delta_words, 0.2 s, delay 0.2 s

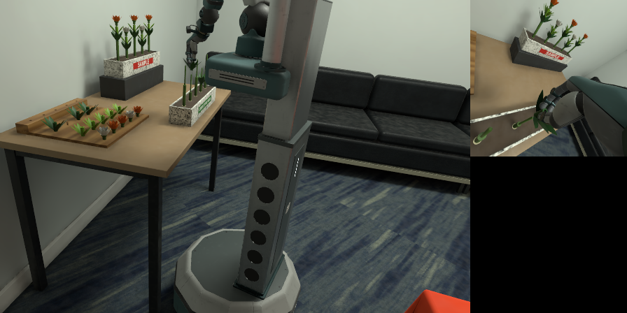R -169 260 1516, 0 100 0, -50 0 87, 5, tips 16 35 124, 24 55 125, 6 56 125. Base. Camera 1281, 5 43 90, 99 -11 0

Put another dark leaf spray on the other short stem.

R left 1 down 15 away 2 tipaway 1 ccw 2 close 5t500506498i499498499m500497498 B500500500
